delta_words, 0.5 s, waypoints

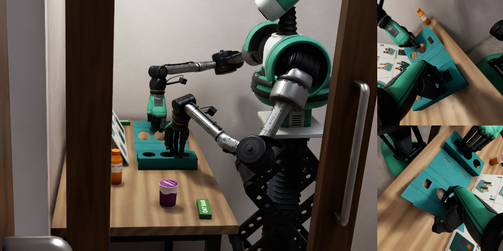R -79 633 2047, -7 90 43, 14 44 -89, 28, tips 16 18 108, 17 77 110, 6 45 64, -10 43 57, -22 41 52. L 10 642 1776, 0 100 -8, 16 -8 -98, 14, tips 15 -32 125, 21 -62 125, 4 -61 125, -12 -62 121, -28 -65 109. Base. Camera 699, 2 29 96, 100 -6 0

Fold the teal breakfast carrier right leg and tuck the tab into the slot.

R up 21 near 15 tipaway 8 tipleft 1 close 15t501514496i502483493m500500499r499500499l500501499 L right 1 down 11 near 1 tipnear 1 open 10t500500500i501481503m500499501r500500500l500499500 B500500500
